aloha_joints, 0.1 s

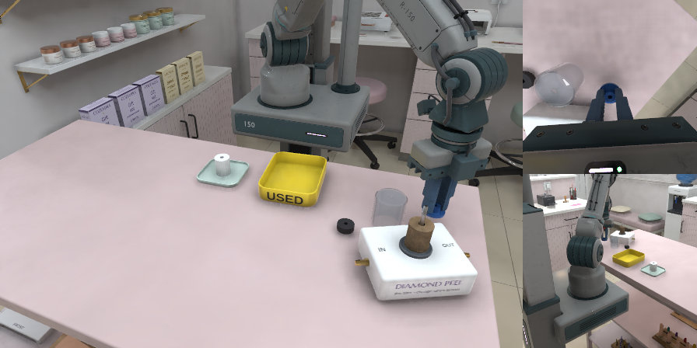R joints -36 43 17 86 -14 53 20, 454 426 50, 0 0 -100, -61 80 0, 16. Torso joints 515. Base. Camera 1031 366 445, -76 -36 -54, -40 92 -4
[-0.631, 0.757, 0.293, 1.504, -0.249, 0.922, 0.350, 0.15, 0.515, 0.000, 0.000, 0.000]

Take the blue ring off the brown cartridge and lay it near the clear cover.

[-0.643, 0.791, 0.282, 1.530, -0.259, 0.859, 0.365, 0.00, 0.515, 0.000, 0.000, 0.000]
